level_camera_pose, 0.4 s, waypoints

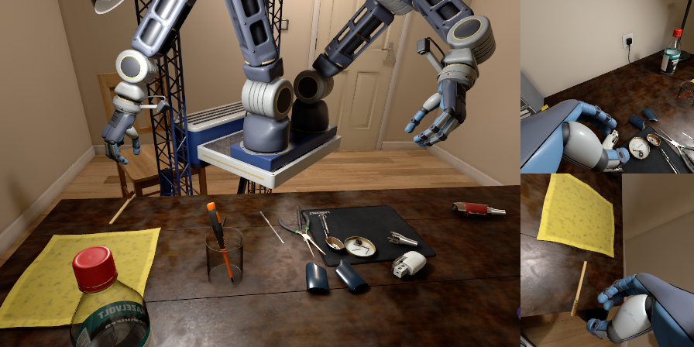R -323 313 698, 6 94 34, -64 30 -71, 24, tips 13 21 105, 20 58 105, 5 57 105, -9 33 56. L 316 188 565, -57 82 9, -9 -17 98, 30, tips 12 -18 105, 20 -60 106, 5 -60 105, -9 -34 55. Camera 452, 1 45 89, 100 -3 0
R419578424506594534436530429024t500500500i500500500m500500500r500500500 L579547391443582509491483598030t500500500i500500500m500500500r500500500

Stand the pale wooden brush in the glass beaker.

R411587425507596528413520455023t500501500m500499500 L579547391443582510491482598030r500500499
